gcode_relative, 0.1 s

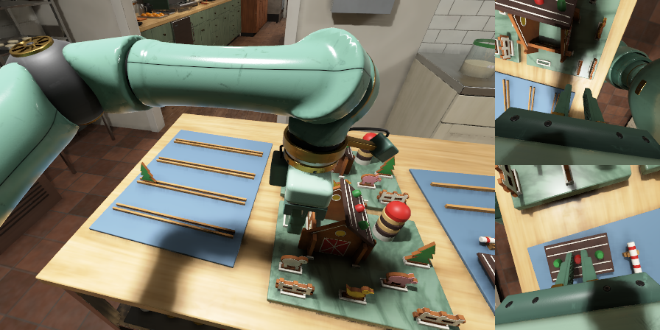R 450 -434 45, 1 35 -94, 100 -2 0, 15. L 407 -14 179, 0 1 -100, -100 -1 0, 23. Base. Head 11 40. Camera 181 16 468, 75 15 -64, 20 -98 0

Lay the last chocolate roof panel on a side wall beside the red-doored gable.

T1 G91 G1 X0.1 Y3.5 Z17.1 A0.0 B0.0 C0.0 S11.3
T2 G91 G1 X1.4 Y19.3 Z-0.2
